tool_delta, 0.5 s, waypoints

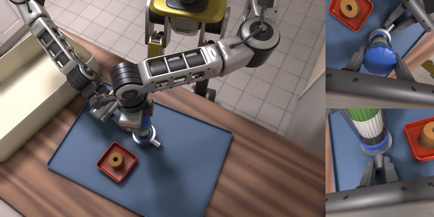R -136 745 304, 62 64 -45, -59 0 -81, 20. L -91 641 271, 0 100 0, 15 0 99, 59. Base. Camera 1590, -4 90 43, 100 4 0

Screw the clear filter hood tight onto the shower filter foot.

R500500500500500500480 L500500502501500547491 B500500500
